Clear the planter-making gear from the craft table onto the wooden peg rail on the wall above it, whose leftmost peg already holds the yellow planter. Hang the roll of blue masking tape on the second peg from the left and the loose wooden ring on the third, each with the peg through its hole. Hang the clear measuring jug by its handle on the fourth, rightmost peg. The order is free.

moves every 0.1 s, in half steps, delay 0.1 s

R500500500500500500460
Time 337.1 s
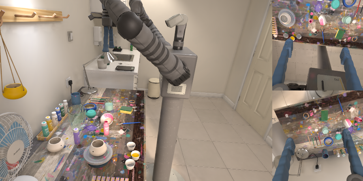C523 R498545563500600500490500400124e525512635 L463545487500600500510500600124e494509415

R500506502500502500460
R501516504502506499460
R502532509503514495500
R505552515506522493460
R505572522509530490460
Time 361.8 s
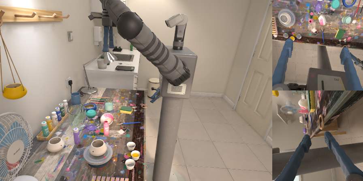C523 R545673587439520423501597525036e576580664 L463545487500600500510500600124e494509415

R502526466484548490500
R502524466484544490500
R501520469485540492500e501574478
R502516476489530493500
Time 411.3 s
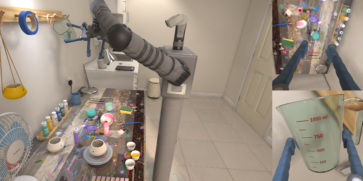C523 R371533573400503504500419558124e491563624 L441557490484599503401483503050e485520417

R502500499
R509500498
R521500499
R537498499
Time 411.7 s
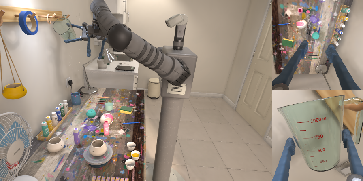C523 R372533572400503504500419558124e491564624 L441557490484599503401483503050e485520417

R554498498
R566498497
R573498497
R579500496
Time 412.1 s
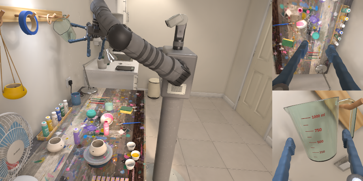C523 R381533572400503504500419558124e495565629 L441557490484599503401483503050e485520417

R587498496
R604500496
R618498495
R629500494
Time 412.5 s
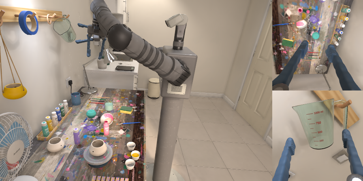C523 R396532571400502504500419558124e499565635 L441557490484599503401483503050e485520417

R629500492
R611500494e526504527
R585500496
R552502498
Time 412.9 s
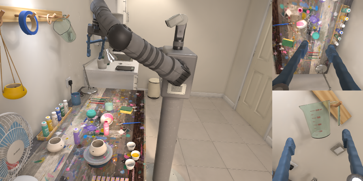C523 R415532570400502504500419558124e504566640 L441557490484599503401483503050e485520417

hold
hold
hold
hold
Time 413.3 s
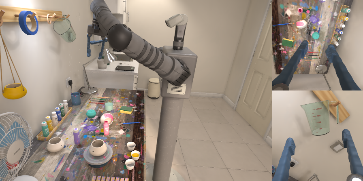C523 R418532570400503504500419558124e505566640 L441557490484599503401483503050e485520417

hold
hold
hold
hold
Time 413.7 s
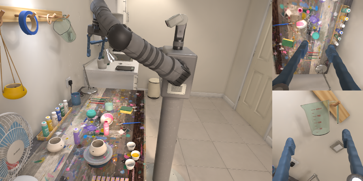C523 R418532570400503504500419558124e505566640 L441557490483599503401483503050e485520417

hold
hold
hold
hold
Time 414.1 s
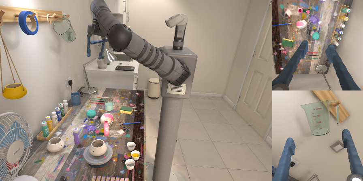C523 R418532570400503504500419558124e505566640 L441557490483599503401483503050e485520417

done
